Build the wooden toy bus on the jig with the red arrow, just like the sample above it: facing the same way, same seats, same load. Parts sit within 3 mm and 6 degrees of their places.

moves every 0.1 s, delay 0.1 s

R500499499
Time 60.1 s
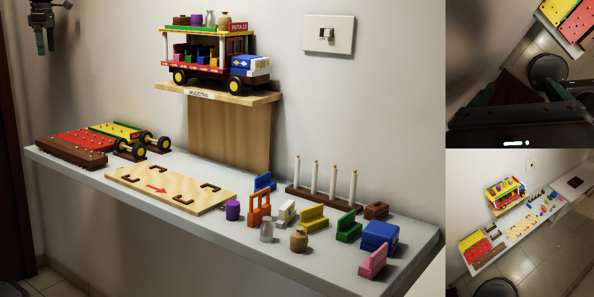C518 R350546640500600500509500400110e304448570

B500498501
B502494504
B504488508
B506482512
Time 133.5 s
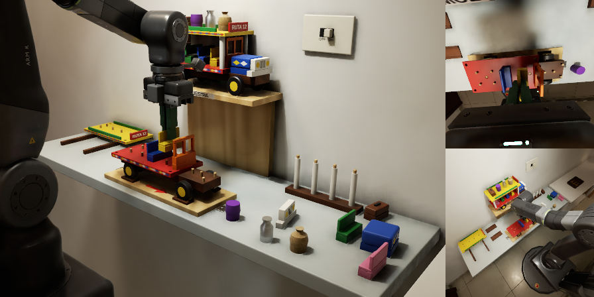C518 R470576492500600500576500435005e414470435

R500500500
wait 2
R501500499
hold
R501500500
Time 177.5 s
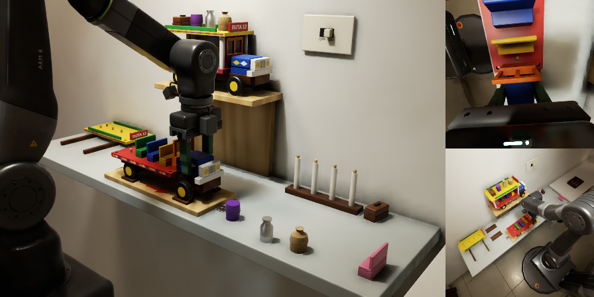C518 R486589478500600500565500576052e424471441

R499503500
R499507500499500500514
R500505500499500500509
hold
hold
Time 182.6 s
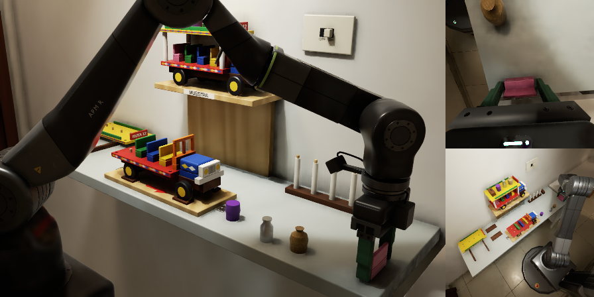C518 R561605411500600500565500576072e483498427

R499499500500500500460
R499498500500500500460
R499499500500500500460
hold
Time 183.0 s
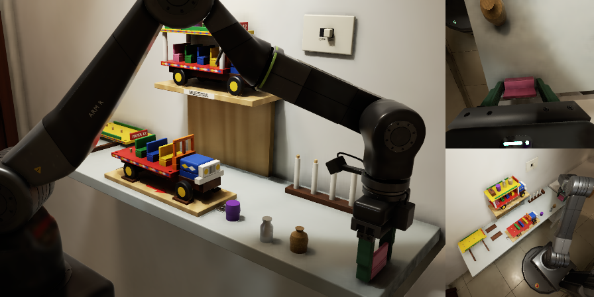C518 R561605411500600500565500576072e483499427

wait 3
R499499500500500500490
R499499500500500500490
R499499500500500500490
hold
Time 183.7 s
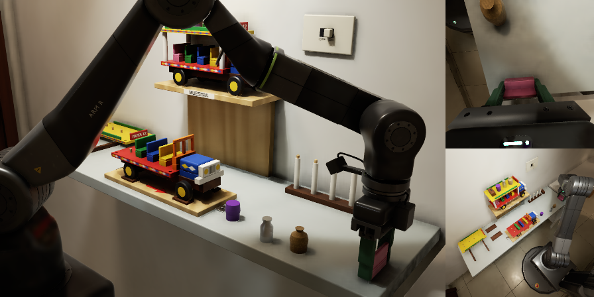C518 R562605411500600500565500576060e483499427

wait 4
R499489500
R498479500
R497473501500502499500
R494472504500504500500
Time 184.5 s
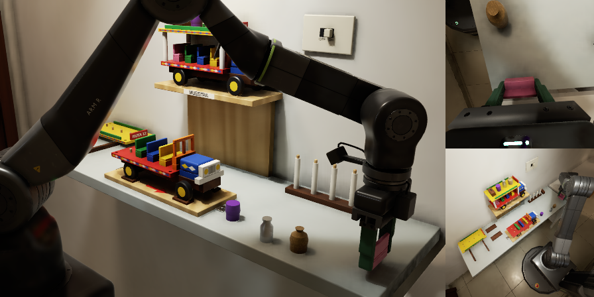C518 R561599411500600500566500575060e482497427

R485473513500511500500
R475476522500519500500
R467478529500525500500
R463480532500528500500
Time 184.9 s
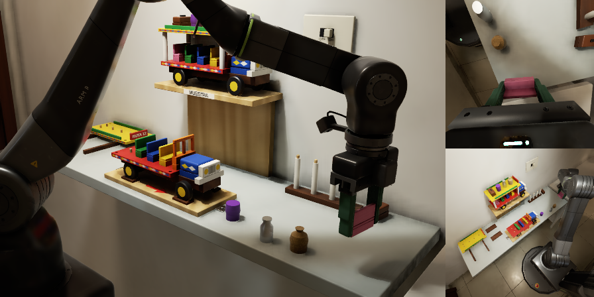C518 R551587419501600500584499555060e469487431

R462481533500529501500
R462481533500530501500
R462481533500530501500
R461481534501530501500
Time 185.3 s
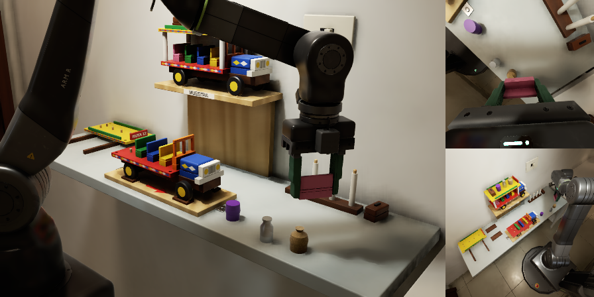C518 R537580432501600500598500518060e456480434

R462482534501530500500
R462483534500529500500
R462483534500529501500
R462483534501530501500
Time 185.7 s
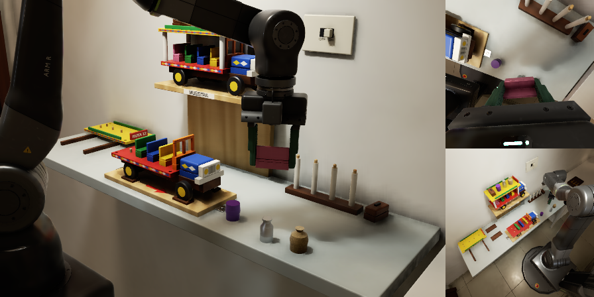C518 R520573447501600499596499473060e439474436

R461484534501530501500
R461485534500530500500
R462486534500530500500
R462486534501530501500
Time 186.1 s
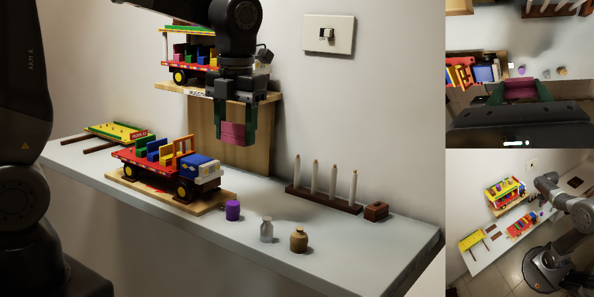C518 R501565463501600499570499429060e421470434

R462487534501530501500
R461488535501531501500
R462489535501531501500
R462490535500530501500
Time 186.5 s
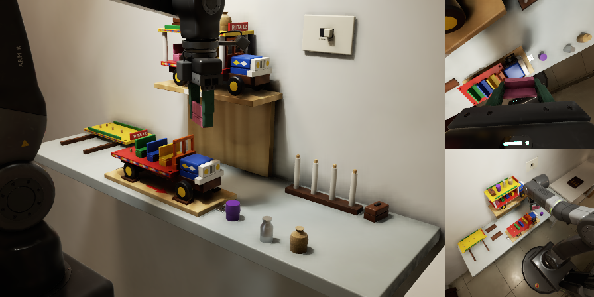C518 R486560476500600500536500407060e414469431

R461492535500530501500
R462493535501530500500
R463496534501529500500
R464499532501528501500
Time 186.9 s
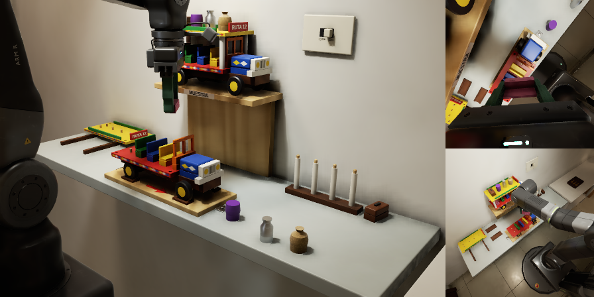C518 R470557491501600500491500400060e410469428

R467503531501527501500
R469507529500525501500
R471514526500523501500
R475520523501520501500
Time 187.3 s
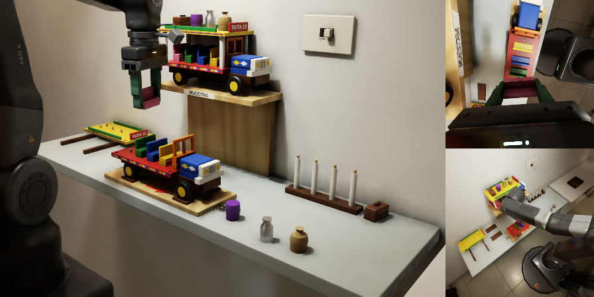C518 R455559504500600500453500412060e410469429

R481525518501515500500
R487529513501510500500
R493528507500506500500
R497521503
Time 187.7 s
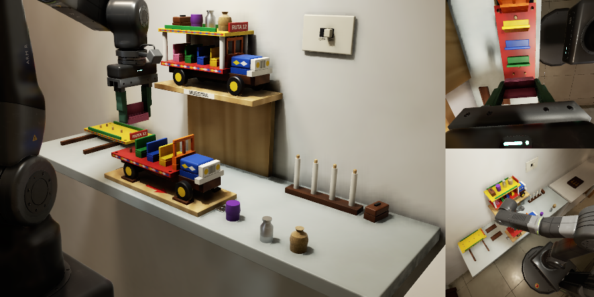C518 R447572511500600500435500424060e412470438

R499511501
hold
R500500499
hold
hold
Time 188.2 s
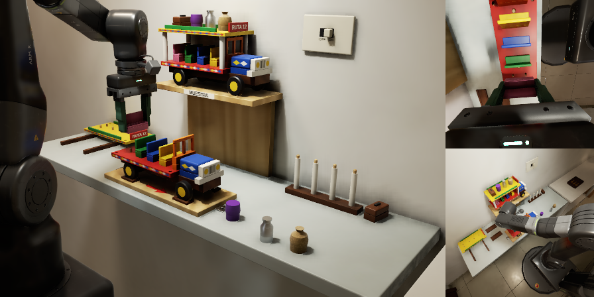C518 R447575511500600500435500424060e412470439

hold
R501500499
R502501499
hold
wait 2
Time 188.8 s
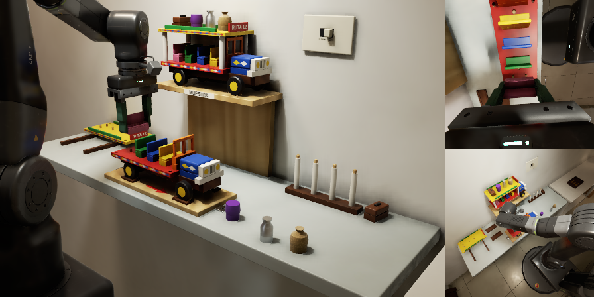C518 R447576511500600500435500424060e413470440

R499509501
R498518501
R498521501
R499518500
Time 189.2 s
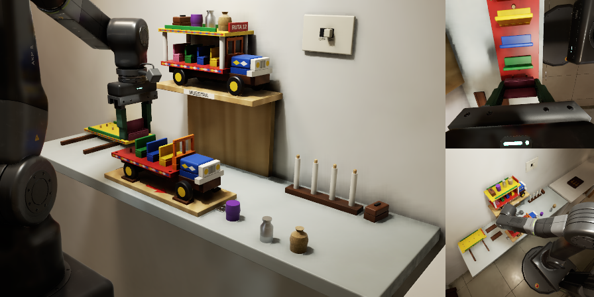C518 R447582512500600500435500424060e413471444

R500512499
R500506499
R500504499
R500503500
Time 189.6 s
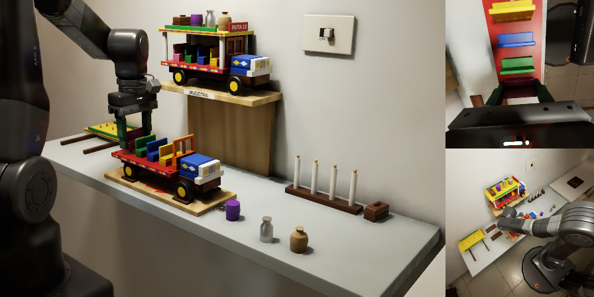C518 R447586512500600500435500424060e414471446

hold
hold
hold
R500502499
R500504499501500501514
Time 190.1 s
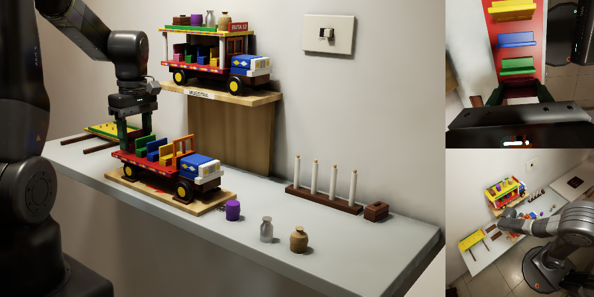C518 R447587512500600500435500424060e414471447

R500503500500501501509
hold
R500500500
hold
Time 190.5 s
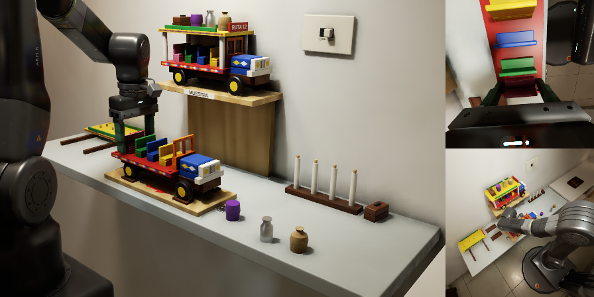C518 R447588512499600500434499425069e414471448

hold
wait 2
R500490499
R501479499
R502469498501499500500
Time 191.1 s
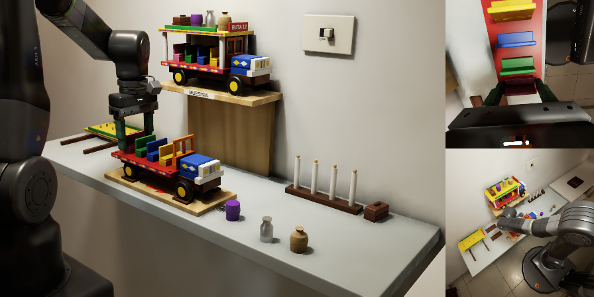C518 R447585512499600500434499424069e414471446

R505464496501497499460
R516466488501491498460
R528473480501485498460
R537481474502482498500
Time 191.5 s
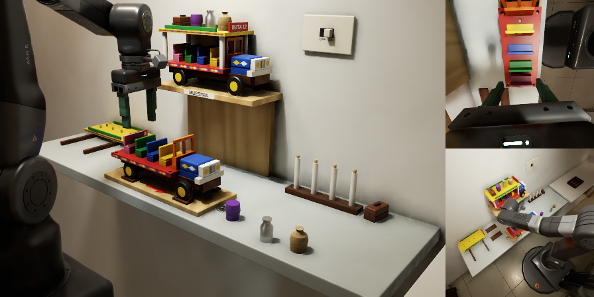C518 R454569507501600502445502416050e412470434

R541487471502479497474
R544490469502478496500
R545492470502477495500
R546493470501477495500
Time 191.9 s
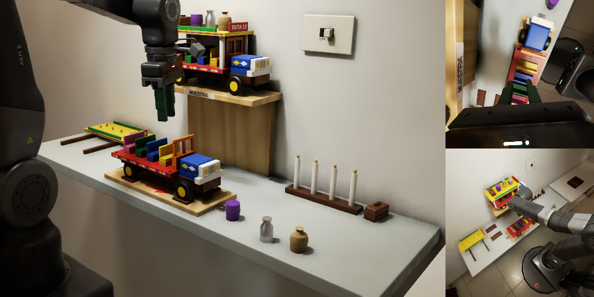C518 R471565496504600507471507405024e411469430

R547493471501477495500
R548493472501477494500
R548492473501477494500
R549492476500477494500
